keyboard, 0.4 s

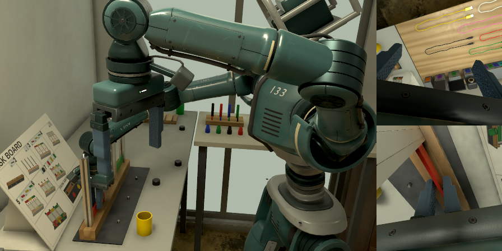R -267 693 1047, 0 100 0, -95 0 32, 13. L -81 274 561, 0 100 0, -56 0 -83, 110. Base. Camera 763, 1 37 93, 100 -3 0

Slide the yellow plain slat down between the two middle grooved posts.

R> r7 z7
